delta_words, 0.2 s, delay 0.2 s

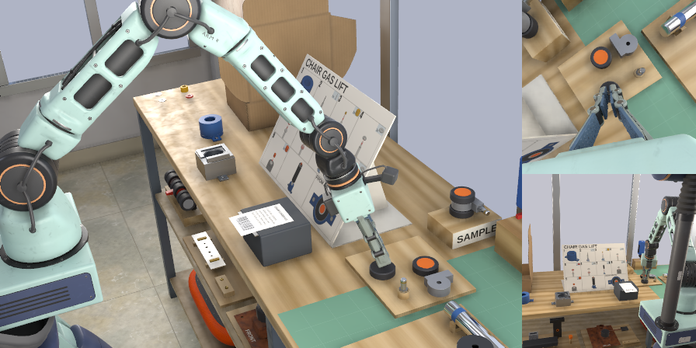R 160 834 1174, 35 94 1, 2 0 -100, 6. Base. Camera 1668, -4 48 88, 100 8 0

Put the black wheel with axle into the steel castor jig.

R left 1 up 30 away 1 tipaway 0 close 6 B500500500
